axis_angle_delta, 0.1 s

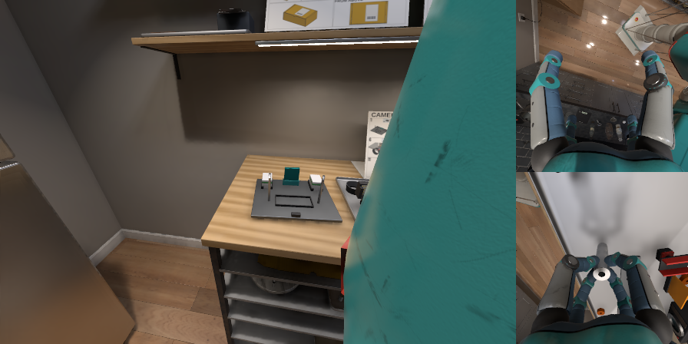R -137 -645 78, 0 0 -100, -49 -87 0, 14, tips 0 -14 122, 14 0 122, 0 13 122, -14 0 122. L 323 425 627, 0 0 -100, 0 -100 0, 126, tips 0 73 123, 73 0 123, 0 -73 123, -73 0 123. Base. Head -55 28. Camera 127 -75 387, 51 -72 -47, -82 -57 0

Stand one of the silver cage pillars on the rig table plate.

right position: 0.0 0.0 0.6; rotation: 0.56 -0.83 0.01 0.3; gripper: 0.0; thumb: 0.0 2.3 -1.6; index: -3.4 0.0 -2.8; middle: 0.0 -3.3 -2.6; ring: 3.4 0.0 -2.7
left position: 0.0 0.0 0.0
base: 0.0 0.0 0.0
